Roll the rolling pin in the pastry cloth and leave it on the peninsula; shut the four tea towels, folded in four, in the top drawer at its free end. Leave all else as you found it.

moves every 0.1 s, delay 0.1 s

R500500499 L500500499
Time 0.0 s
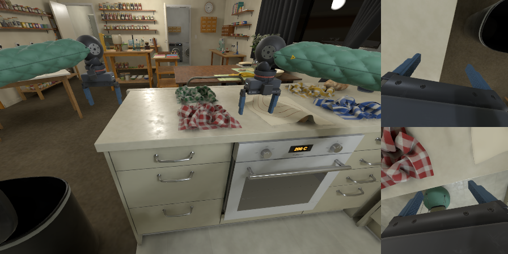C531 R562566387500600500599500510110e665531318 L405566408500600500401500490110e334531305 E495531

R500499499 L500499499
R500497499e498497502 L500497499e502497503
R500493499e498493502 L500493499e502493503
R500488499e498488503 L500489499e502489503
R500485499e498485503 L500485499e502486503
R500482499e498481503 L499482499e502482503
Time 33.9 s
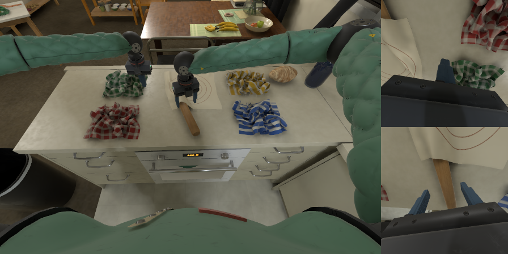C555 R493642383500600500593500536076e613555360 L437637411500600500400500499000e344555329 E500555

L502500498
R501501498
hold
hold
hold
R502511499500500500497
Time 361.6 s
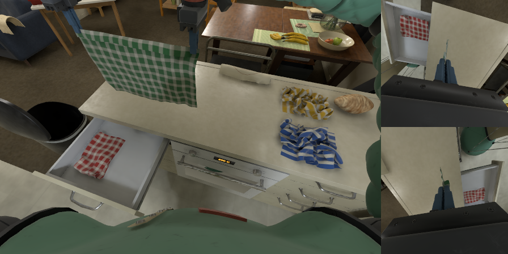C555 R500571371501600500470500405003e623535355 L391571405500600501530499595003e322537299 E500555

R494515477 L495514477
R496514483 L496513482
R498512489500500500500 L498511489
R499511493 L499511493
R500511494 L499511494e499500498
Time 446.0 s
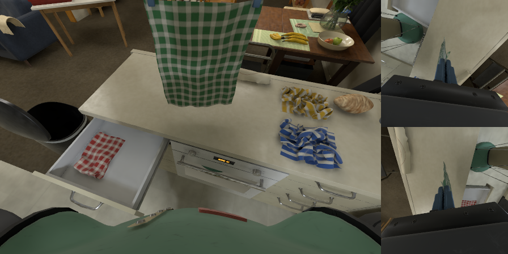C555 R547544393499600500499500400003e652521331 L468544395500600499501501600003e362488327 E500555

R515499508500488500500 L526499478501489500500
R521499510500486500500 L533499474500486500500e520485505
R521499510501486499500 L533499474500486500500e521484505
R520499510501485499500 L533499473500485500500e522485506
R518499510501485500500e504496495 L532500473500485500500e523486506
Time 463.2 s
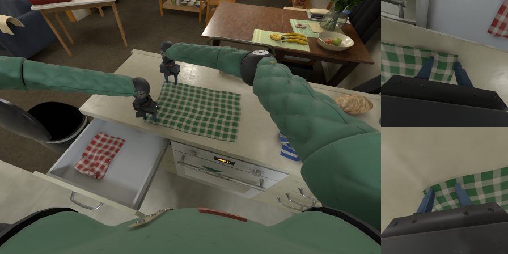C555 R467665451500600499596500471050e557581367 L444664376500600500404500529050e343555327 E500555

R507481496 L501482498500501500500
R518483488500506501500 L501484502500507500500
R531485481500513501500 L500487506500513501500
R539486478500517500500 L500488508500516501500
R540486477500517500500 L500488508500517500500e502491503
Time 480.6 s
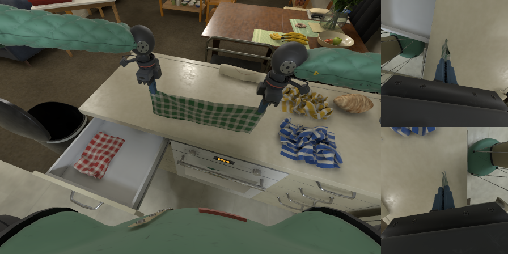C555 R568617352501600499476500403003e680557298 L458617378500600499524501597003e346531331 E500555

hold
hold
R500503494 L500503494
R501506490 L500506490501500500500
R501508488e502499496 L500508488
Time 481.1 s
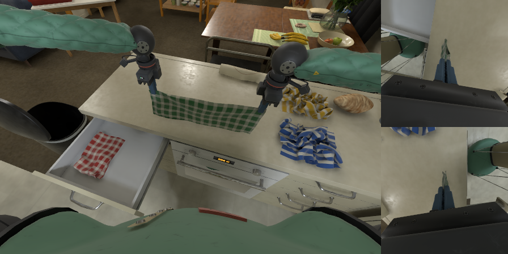C555 R568617352501600499476499403003e681557297 L458617377500600499524501597003e346531330 E500555

R501508489 L500507488
R500508489 L500508488
R500509489501500501500 L500509489
R500509494 L501509495
R501510500 L501510500
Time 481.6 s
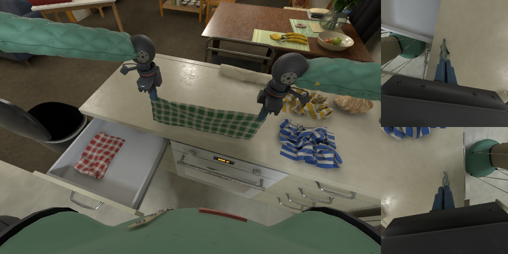C555 R569622346500600500476500403003e682558294 L459622372500600500524500597003e345533330 E500555

R501510503 L500511503
R500510504 L500511503
R500510503 L500510503501500500500e506501505
R500510503499500500500 L500510503
R502512507497500500500 L501512508498500501500
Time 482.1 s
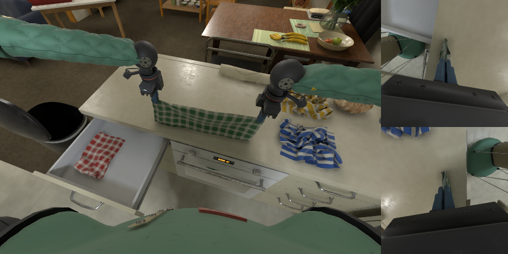C555 R569627348500600500476500403003e682559294 L459627373500600500524500597003e346535332 E500555

R503515513496500501500 L503516512495500501500
R503518516495500501500 L504518516494500501500
R504518517494500501500 L504518517494500502500
R504516516494500501500 L503516516495500502500
R504516515495500502500e493502512 L503516515495500501500
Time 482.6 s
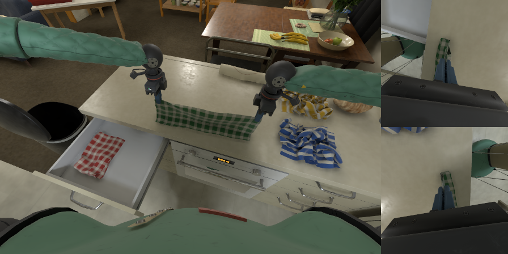C555 R571635355498600492476492403003e680562298 L461635380498600492524508597003e352539338 E500555

R503517515495500502500e492505513 L504516515495500501500
R503516516494500501500e492507514 L504517516494500501500
R503517516494500501500e491507515 L503518516494500502500
R503517517494500501500 L503517517494500502500
R504517516494500502500 L504517516494500501500
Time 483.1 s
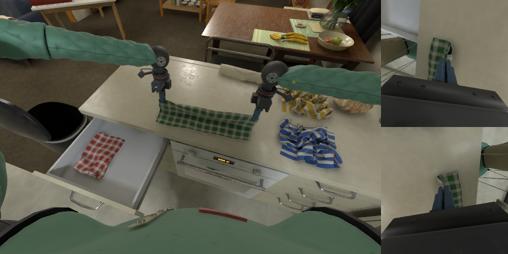C555 R573644364495598480477480405003e676566304 L463644390495598480524520595003e363546346 E500555

R504516515495500502500 L503517516495500501500e520512513
R503516516495500501500 L503516516495500501500e523511514
R503516515494500501500 L503516515494500502500
R503515514492500502500 L503515514492500502500
R503512514491500502500 L503512514491500502500
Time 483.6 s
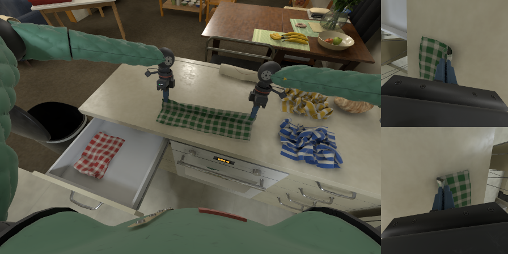C555 R575651372493595471477470407003e672569309 L465651397493595471523530593003e371550351 E500555

R502511513490500502500 L503511513490500503500
R502511512490500502500 L503512512490500503500
R503511512490500502500 L502511512490500503500
R503511512490500502500 L502511512490500502500
R502511513490500502500 L503511513490500502500e534517512
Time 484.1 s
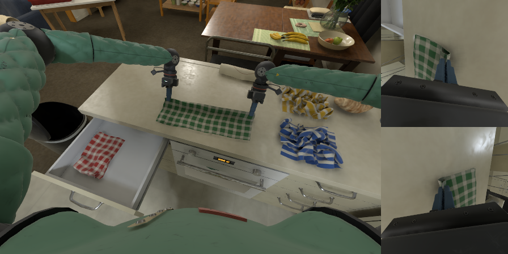C555 R577658379489588454479453415003e666573316 L467657405489588454521547585003e383557357 E500555

R502510512491500502500 L503511511491500502500e535516512
R501506507494500502500 L502507506494500502500
hold
hold
hold
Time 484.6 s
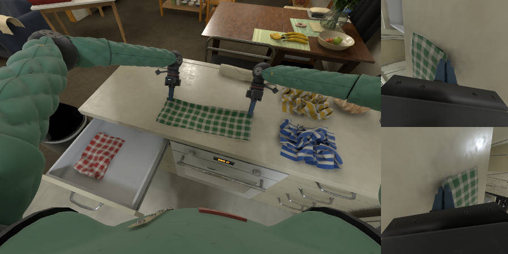C555 R578662384486581443481441422003e660577321 L468662409487581443520559578003e394563360 E500555

hold
L499501500
R499501500 L499502501
R499501500 L498502501
hold
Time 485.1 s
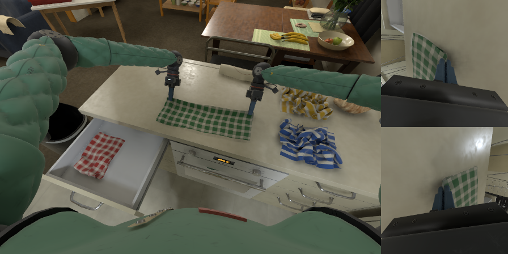C555 R578662384487581443480441421003e660577322 L468662410487581443520559579003e394564360 E500555

hold
L499500499
hold
R500500499500500500506 L499500499500500500510
L499500498500500500506
R499500499499500499511 L499500498500500500511
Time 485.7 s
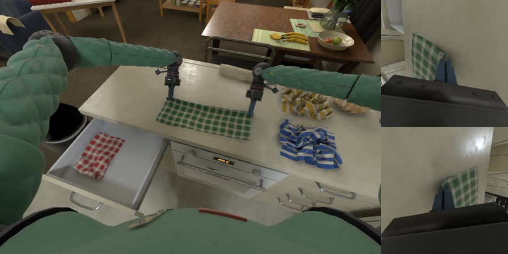C555 R578662384486581443481441421008e660577322 L468662410487581443520559579004e394564360 E500555

hold
R499500499500500500506 L499500499500500500513
hold
R500497501501500499504 L500498500500500500503
R500491506502500499500 L501492505502500499500
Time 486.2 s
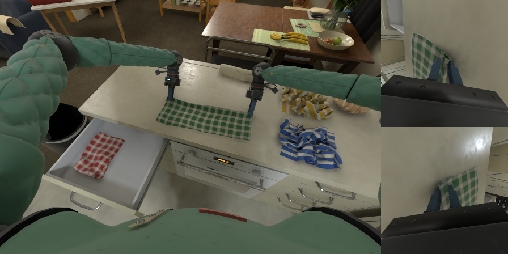C555 R578662384487581442480441422024e660577322 L468662410487581443520559579023e394564360 E500555

R501486510504500499503 L502487510504500499504
R502484511505500499500 L502484511505500499500
R502484512505500499503 L503484511505500499503
R502484512505500499500 L502483512505500498500
R502486510504500499500 L501487511504500499500
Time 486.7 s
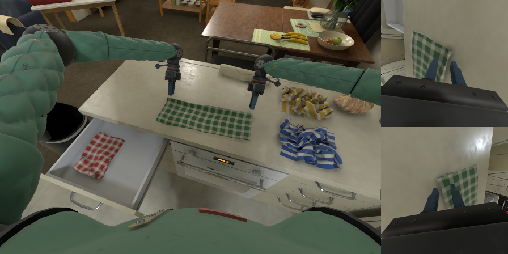C555 R579655390488585448479447418030e660574322 L470655415488585449520553583030e393560360 E500555

R500492505502500499500 L500493505e506495502
Re496499505
L499500499
hold
hold
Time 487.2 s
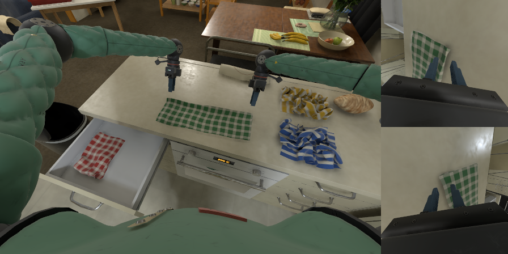C555 R580652392489586451479450416030e660572323 L470652418488586451521550584030e394556361 E500555

hold
R499499498 L499499498
hold
L499500498
hold
hold
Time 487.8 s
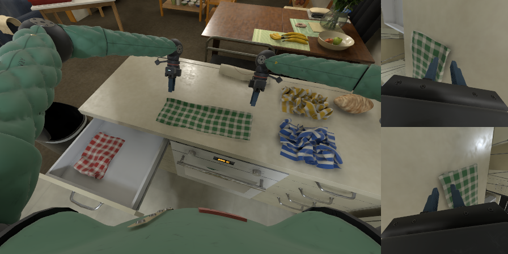C555 R580652392489586451479450416030e661572323 L470652417488586451521550584030e394556361 E500555

R490499493503493501503 L505499496503508497503
R482498487506486502506 L511498494504515495506
R477497483507483503500 L514497492505517494500
R477498483507483503500 L514498492505517494500
R477498484507483503503 L514498493505518493500
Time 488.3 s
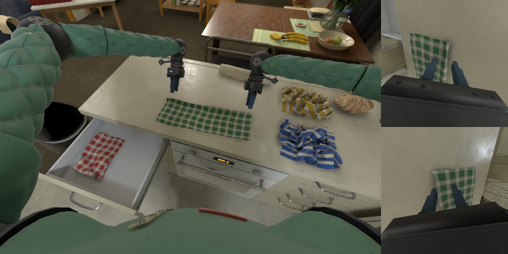C555 R573651387495590456497456410036e661572323 L475651415485590459540544581036e393555361 E500555

R477498485507483503506 L514498494505518493505e505497502
R477498485507483503500 L514498494505517494500e505497502
R477498484507483503500e495498506 L515498493505517494503e505497503
R477497484507483503500 L515498493505517494500
R477496485507483503505 L515496493505518494503
